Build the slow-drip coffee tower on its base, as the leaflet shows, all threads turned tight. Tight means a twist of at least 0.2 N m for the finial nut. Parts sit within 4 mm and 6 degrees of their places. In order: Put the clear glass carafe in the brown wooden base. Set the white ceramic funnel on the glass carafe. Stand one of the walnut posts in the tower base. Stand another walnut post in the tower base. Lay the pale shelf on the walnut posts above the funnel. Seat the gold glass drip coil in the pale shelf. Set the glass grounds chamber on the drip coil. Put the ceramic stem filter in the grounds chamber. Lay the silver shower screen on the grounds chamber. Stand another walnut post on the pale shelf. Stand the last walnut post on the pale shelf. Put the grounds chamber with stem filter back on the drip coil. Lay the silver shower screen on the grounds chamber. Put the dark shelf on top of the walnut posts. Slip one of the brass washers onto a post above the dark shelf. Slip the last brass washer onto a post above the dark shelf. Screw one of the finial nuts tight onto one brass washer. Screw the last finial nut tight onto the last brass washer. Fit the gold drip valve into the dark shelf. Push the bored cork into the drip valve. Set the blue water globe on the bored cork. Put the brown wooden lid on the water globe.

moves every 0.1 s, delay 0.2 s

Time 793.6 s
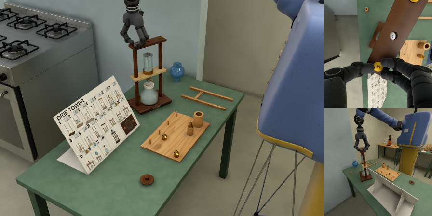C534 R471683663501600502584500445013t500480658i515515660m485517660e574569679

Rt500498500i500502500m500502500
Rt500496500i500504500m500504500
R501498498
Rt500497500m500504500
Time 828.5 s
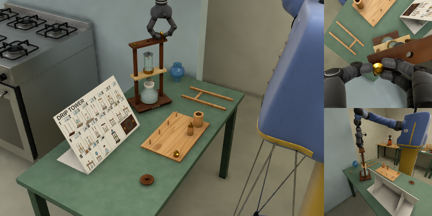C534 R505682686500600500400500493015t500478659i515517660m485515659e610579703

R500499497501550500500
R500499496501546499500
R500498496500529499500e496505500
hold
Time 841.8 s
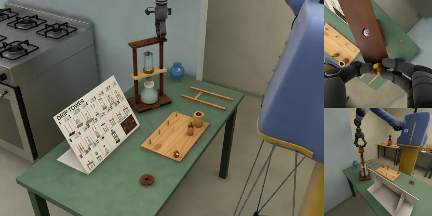C534 R505683686500600500488500599017t500477659i515518660m485517661e606549687

R501499499500539500500t500508496i500495497m500496497
R501498499500548500500t500508496i500493497m500495498
R501498499501549500500t500508497
R501498499501549500500e500515507
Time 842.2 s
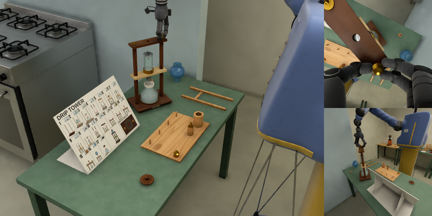C534 R505683686500600500517500598015t500478658i515517659m485515659e607554691

R501498499500550500500
R501498499500550500500
R501498499500550500500e501515508
R501498499500550501500
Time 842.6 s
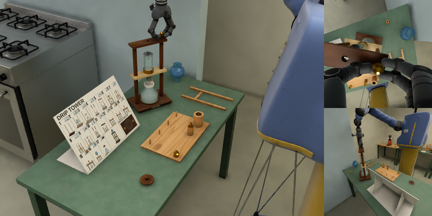C534 R505683686500600500584499554015t500478659i515516660m485514659e608560694

R502498499500549501500e501512506
R502498500500549500500
R502498499501550500500
R502499499501550500500
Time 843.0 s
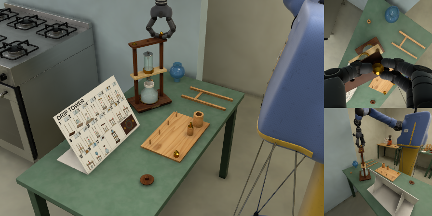C534 R505683686500600500599500484015t500478659i515516660m485514659e609565697

R502499500500550500500e500513505
R502498499500549500500
R503498499501549500500
R502499499501549500500e501513505
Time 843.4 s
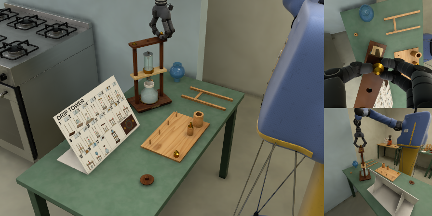C534 R505683686500600500562500422015t500478659i515516660m485515659e609570699

R502498498501550501500
R502498498501550500500e500511504
R503499498501549500500
R502499498501549500500e499510503
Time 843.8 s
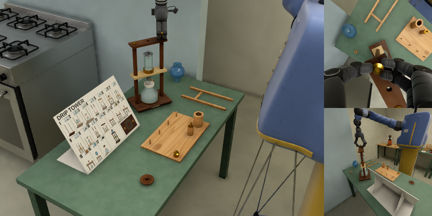C534 R505683687500600500493500400015t500478659i515516660m485515659e610575701

R502499498501550500500
R502498498501550500500
R502498497501549500500e499510503
R501499497500548500500
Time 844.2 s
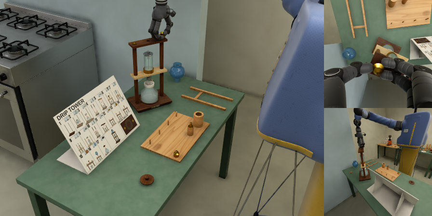C534 R505683687500600500428500431015t500478659i515516660m485515660e610578702

R501499497501546500500e497497498
R501498498501546500500e497492496
R501498498501548499500i500495498m500492497
R501499498500549500500t500506497i500497499m500493497e498509502
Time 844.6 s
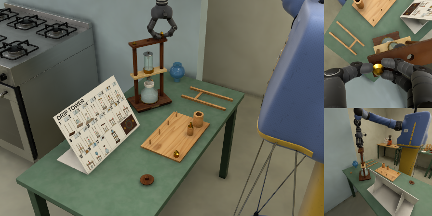C534 R505683687500600500400500493015t500479659i515516660m485517660e611580703

R500499499500550500500t500505497
R501499499500547500500t500506497m500491496
R501499499500530500500t500507496i500497498m500490495e498505501
Rt500508496i500497498
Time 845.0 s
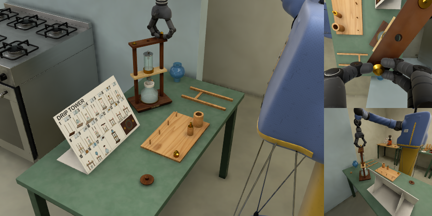C534 R505683686500600500421500561016t500478659i515515660m485518661e610581703

Ri500498499m500489494
R501498498
R501498499500500500500
Rm500490495
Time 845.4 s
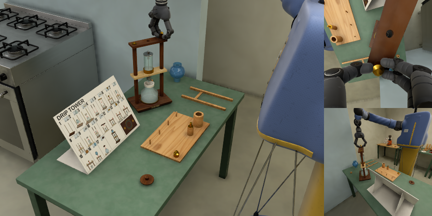C534 R505683686500600500432499574015t500479658i515515659m485518661e610582704

Rm500489494
hold
R501498498500500500500
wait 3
R501498498500500500500
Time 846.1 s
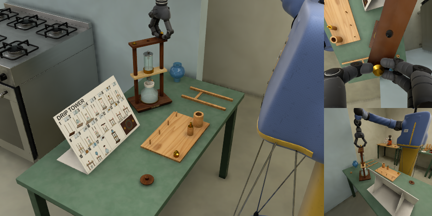C534 R505683686499600500433499574015t500479658i515515659m485518661e611582704

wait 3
Rt500506497i500498500
Rt500503499i500499500m500494497e496498498
R501498498500496499500t500499500i500501500m500500501e494490495
R501498499500481499500t500498500i500502500m500502500e494484493
R500498499500465499500t500497500i500503500m500503500
R501498499500456500500t500496500i500504500m500504500e497492496
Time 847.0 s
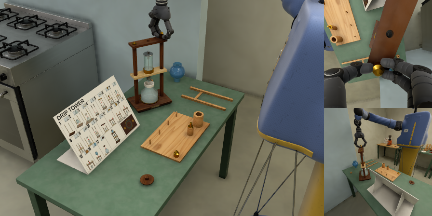C534 R505683686500600500431500573016t500478659i515515659m485519661e610580703

R500498499500452500500t500496499i500507500m500505499
R500498498499451500500e498493497
R500498498499451500500t500500499m500502499
R500497499500451501500t500501501e499492497
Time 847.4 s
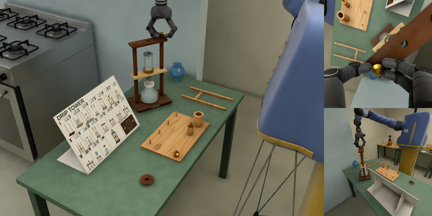C534 R505683686500600500402500521025t500474659i515519659m485522661e609575701

R501498499500451500500
R501498498500451500500e497491495
R500499498500451500500
R501498498500452500500e497491495
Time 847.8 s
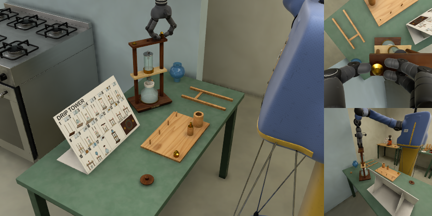C534 R505683686500600500413500451028t500474659i515523660m485524660e609571699

R500498498499454500500t500501499i500501500
R500498498500456500500
R501499498500455500500
R501498499500453500500
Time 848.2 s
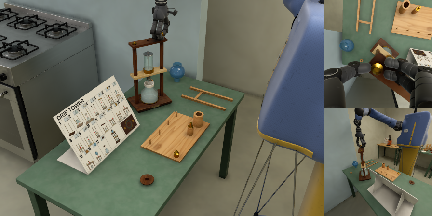C534 R505683686500600500466500406028t500474659i515524660m485524660e609566697

R501497499499451500500
R500498498499451500500
R500499498500451501500e496492495
R500498498500451501500
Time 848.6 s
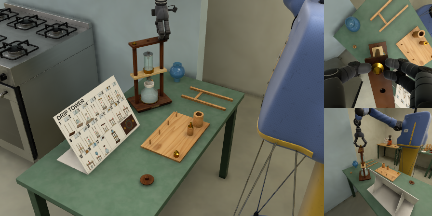C534 R505683686501600500534500406028t500474658i515524660m485524660e608563696

R501497498500451500500e496489493
R501498499500451500500
R500498499500462500500e496491494
R500498499500481500500
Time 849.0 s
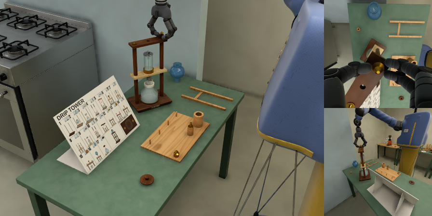C534 R505683686500600500584500445028t500474658i515524660m485524660e607558693

hold
hold
hold
R501499498t500508500i500492500m500491500
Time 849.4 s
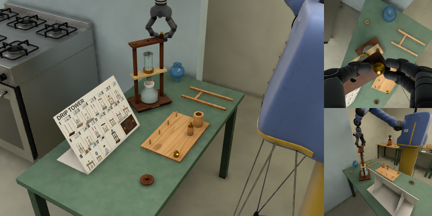C534 R505683686501600500599499486028t500474658i515524660m485524660e606555691

Rt500501500i500499500m500499500e501511506
Rt500505498i500496499m500496498
R502499498t500508495i500495497m500495496e502513507
Rt500512494i500492496m500491496e501514507
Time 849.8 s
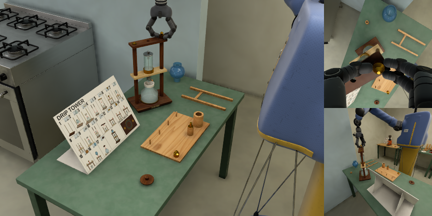C534 R505683686500600500599500486020t500478659i515521660m485520660e607556692

R502499498500501500500m500493497
Rt500512494i500491497m500494498e501513507
R503498497500502500500
R502498498500513500500
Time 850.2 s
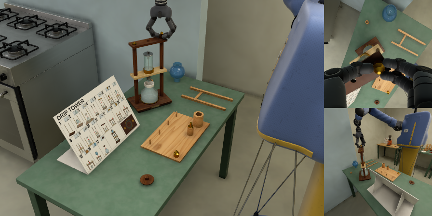C534 R505683686500600500599499485015t500480657i515519658m485516657e608560694

R502498498501524500500t500512494m500495498
R502499497501530501500m500494498
R502499497500532501500
R501498497500532501500e501511505
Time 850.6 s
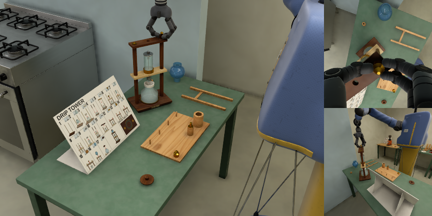C534 R505683686501600500595499468015t500480658i515518659m485516658e608563696

R501499497501531500500i500494497m500491496e499503501
R500499496501524500500
R500498496500516500500m500488494
R499498496500512501500
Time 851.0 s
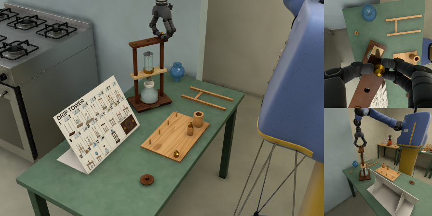C534 R505683687501600500571499430015t500480658i515515658m485519660e609566697

R498498497501511501500
R498498497501511500500i500498499m500486493
R498498497501512500500
R498498497501519500500e498503500
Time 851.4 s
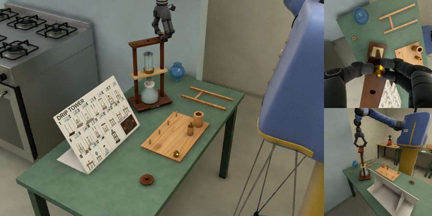C534 R506683687500600499556499417014t500481658i515514658m485521660e610567698

R498498497501527500500
R498497496501531500500t500512494i500497500m500485492
R498498497501532500500
R498498497501533500500e498509503
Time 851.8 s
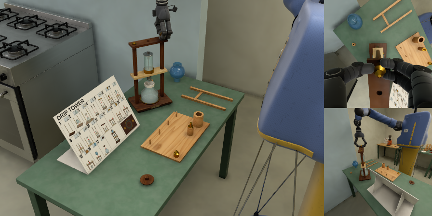C534 R506683686501600500532499405013t500482657i515513657m485520660e609569699

R498498497501531500500i500501501m500482491
R498499498501524500500
R498499498500516500500t500510495i500503502m500483492
R498498498500512500500t500508496i500505503m500484493e497501499
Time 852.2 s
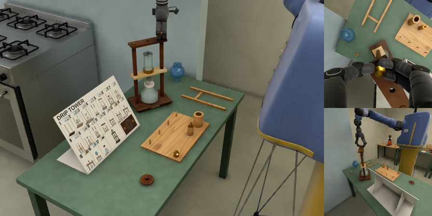C534 R506683686500600500487500401011t500482658i515510657m485522660e610572700

R500499499500499500500
Rm500483492
R499498498m500484492
hold
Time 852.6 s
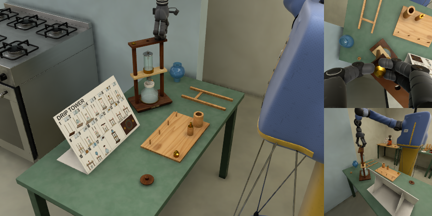C534 R506683686500600500474500403012t500482658i515510658m485522660e610572700

hold
Ri500499499m500485492
R501498498
hold
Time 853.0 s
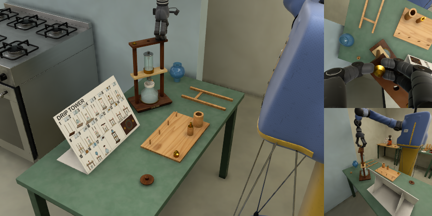C534 R506683686500600500476500403014t500481658i515515660m485520660e611572700

hold
hold
R501498498
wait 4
Rt500505497m500492496
R500497498t500499500i500499500m500499500
R499497498t500498500i500502500m500501500
R499497498t500497500i500503500m500503500
Rt500497500i500505500m500504500
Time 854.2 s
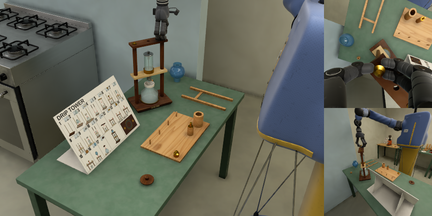C534 R506683686500600500476500403015t500480659i515516660m485520660e611572700

Rt500492501i500510500m500508500
Rt500492500i500510500
Rt500494500m500504500
Rt500498499
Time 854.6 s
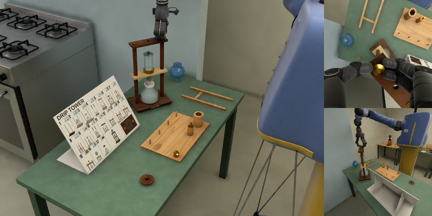C534 R506683686500600500476500403024t500476659i515521660m485524660e610572700

hold
hold
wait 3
R501492498e499495498
R501482498e499483493
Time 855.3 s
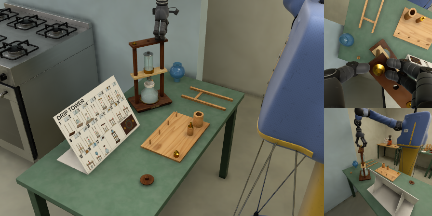C534 R506683686500600500476500403035t500470658i515528660m485528660e610572700

R500473498500499500500e500478491
R500469497500498500500e501481492
R501472491500497500500
R501479482501495500500
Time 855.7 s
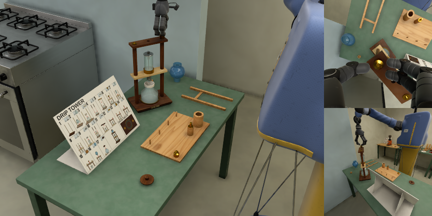C534 R506676686500600500477500403035t500470658i515528660m485528660e611565698

R502492472501493500500
R503505464500492499500
R504515463500491499500
R504518466500491500500e492505499
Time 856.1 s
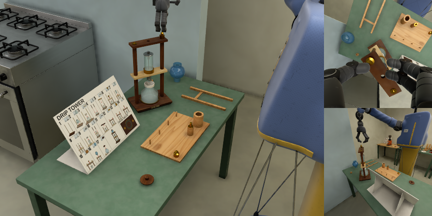C534 R507669678500600501485501401035t500470658i515528660m485528660e612560696

R504518469499491500500
R505519471499490500500
R505523470499489500500
R506527467500487500500
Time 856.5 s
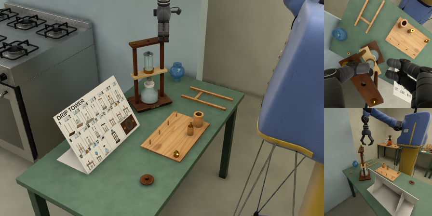C534 R508678664500600501499501400035t500470658i515528660m485528660e608562695

R506530462500485500500
R507533460499484500500
R507535458499483500500
R508537458499482500500
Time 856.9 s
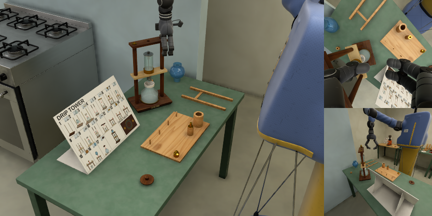C534 R510690650501600501519501402035t500470658i515528660m485528660e602566694

R507537457499481501500
R507535458500481501500
R507535458500481500500
R507535457499480500500
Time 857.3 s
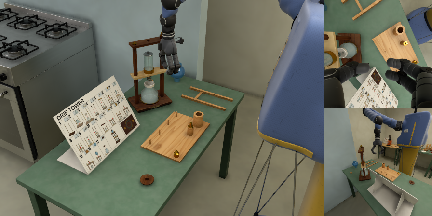C534 R513707632500600500545500411035t500470658i515528660m485528660e591574692

R507535457499480500500
R507534457500481501500e468520484
R506534456500482501500e466520481
R506534455499481500500e466522479
